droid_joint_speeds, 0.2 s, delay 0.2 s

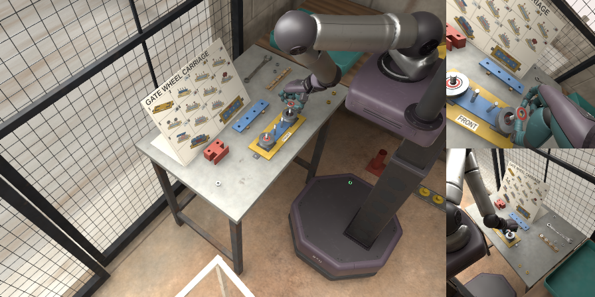R joints -52 78 -26 133 3 -55 49, 359 72 892, 0 0 -100, 100 0 0, 14, tips 18 26 107, 18 66 108, 6 45 62, -10 42 56, -22 42 51. Torso joints 885. Base. Camera -75 898 1883, 42 -42 -81, -76 -65 -6

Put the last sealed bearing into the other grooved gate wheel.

[0.01, 0.09, 0.04, -0.08, 0.05, -0.01, -0.01, 1.00, 0.000, 0.005, 0.000, 0.000, -0.005, 0.000, 0.000, 0.000, 0.000, 0.000, 0.000, 0.000, 0.000, 0.000, 0.000, 0.000, 0.000, 0.000, 0.00]
